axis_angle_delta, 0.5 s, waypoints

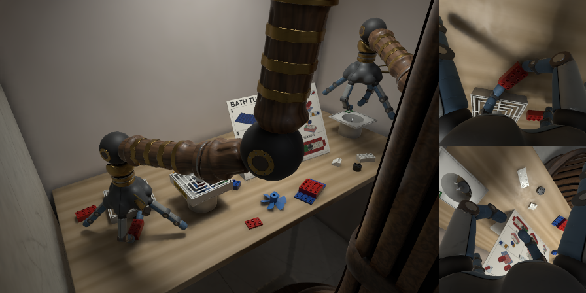R 390 -440 969, 0 0 -100, 0 100 0, 42, tips 0 -31 163, 146 0 157, 0 31 163, -146 0 157. L 449 451 776, 0 0 -100, -81 59 0, 60, tips 0 40 171, 146 0 157, 0 -40 171, -146 0 157. Base. Camera -222 566 1432, 73 -46 -51, -54 -84 -2

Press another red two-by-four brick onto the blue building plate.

right gripper: 4.2; thumb: 0.0 0.0 0.1; index: 0.0 0.0 0.0; middle: 0.0 0.0 0.0; ring: 0.0 0.0 0.0
left position: 0.0 0.0 0.0; rotation: 0.59 -0.81 -0.08 0.1; gripper: 4.2; thumb: 0.0 -2.5 -1.3; index: -1.2 0.0 0.9; middle: 0.0 3.8 -2.1; ring: 1.0 0.0 0.9
base: 0.0 0.0 0.0
